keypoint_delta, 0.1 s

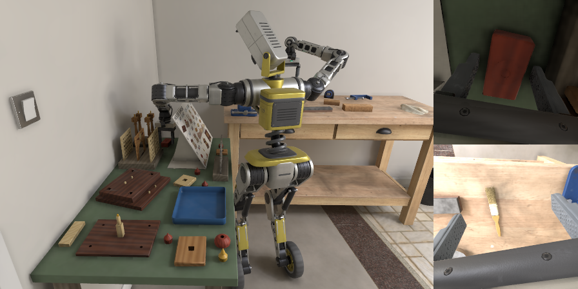R 436 277 1702, 0 100 0, -97 0 -24, 110. L -298 612 1501, 0 100 -1, -98 0 18, 65. Base. Camera 633, 0 39 92, 100 0 0

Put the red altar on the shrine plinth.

L500500500532499494468499506 B500500500
